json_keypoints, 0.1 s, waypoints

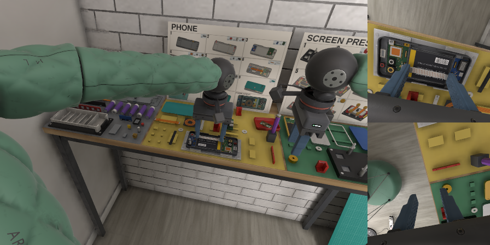R 661 167 103, 0 0 -100, 100 2 0, 40. L 711 394 37, 0 0 -100, -3 100 0, 66. Camera 190 362 488, 77 17 -62, 24 -97 3
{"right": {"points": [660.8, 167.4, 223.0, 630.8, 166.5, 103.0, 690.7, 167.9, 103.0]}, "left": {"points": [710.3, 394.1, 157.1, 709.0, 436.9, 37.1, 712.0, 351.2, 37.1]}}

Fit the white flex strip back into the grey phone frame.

{"right": {"points": [661.2, 166.0, 222.1, 631.4, 166.8, 102.1, 691.3, 168.1, 102.2]}, "left": {"points": [710.2, 393.6, 151.8, 709.6, 430.5, 31.7, 711.5, 356.5, 31.8]}}
